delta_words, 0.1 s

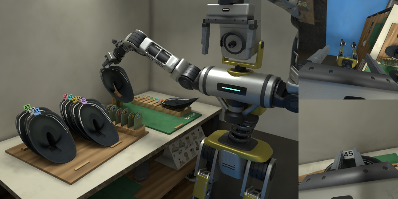R -266 308 1624, -63 60 49, 62 0 79, 31. L 206 97 703, 0 100 0, -77 0 64, 110. Base. Camera 628, 0 31 95, 100 -1 0

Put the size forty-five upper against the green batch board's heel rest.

R right 15 down 31 away 41 tipaway 0 close 31 L right 0
